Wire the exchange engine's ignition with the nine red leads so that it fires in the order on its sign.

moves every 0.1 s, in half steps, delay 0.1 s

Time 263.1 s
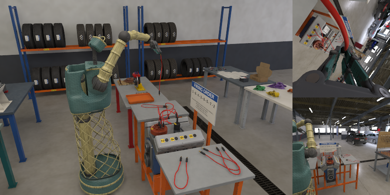C522 R530598847545558432543419459015e443552786

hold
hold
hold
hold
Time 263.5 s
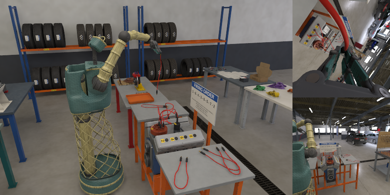C522 R530598847545558432543419459015e443552786

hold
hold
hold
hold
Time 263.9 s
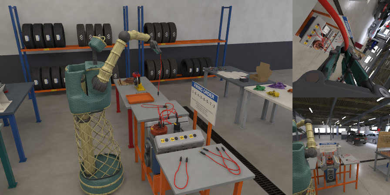C522 R530598847545558432543419459015e443552786

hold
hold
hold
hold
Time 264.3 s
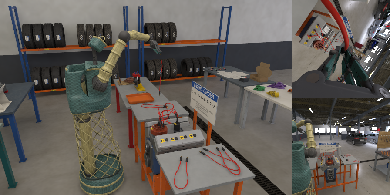C522 R530598847545558432543419459015e443552786

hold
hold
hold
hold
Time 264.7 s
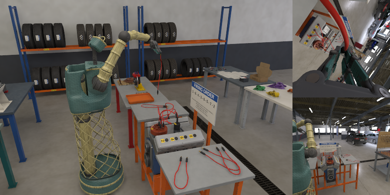C522 R530598847545558432543419459015e443552786

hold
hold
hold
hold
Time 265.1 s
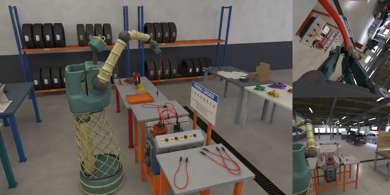C522 R530598847545558432543419459015e443552786

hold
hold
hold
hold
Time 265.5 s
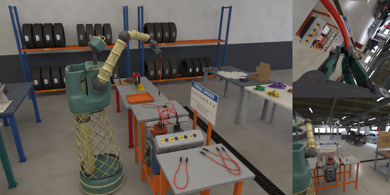C522 R530598847545558432543419459015e443552786

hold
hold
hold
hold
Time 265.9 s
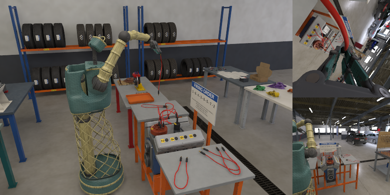C522 R530598847545558432543419459015e443552786

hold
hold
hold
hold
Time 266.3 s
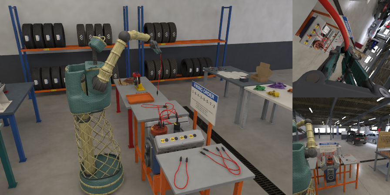C522 R530598847545558432543419459015e443552786

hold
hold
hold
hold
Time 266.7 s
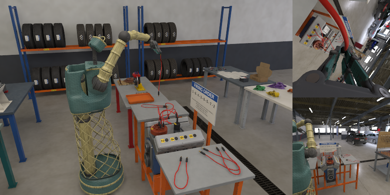C522 R530598847545558432543419459015e443552786

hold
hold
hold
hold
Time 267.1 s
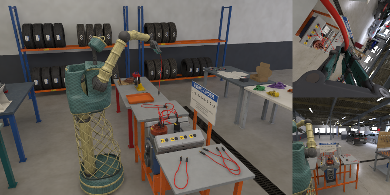C522 R530598847545558432543419459015e443552786

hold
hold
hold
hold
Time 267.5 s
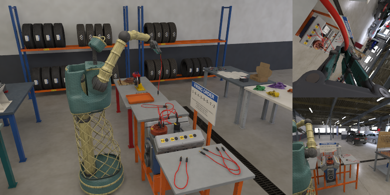C522 R530598847545558432543419459015e443552786

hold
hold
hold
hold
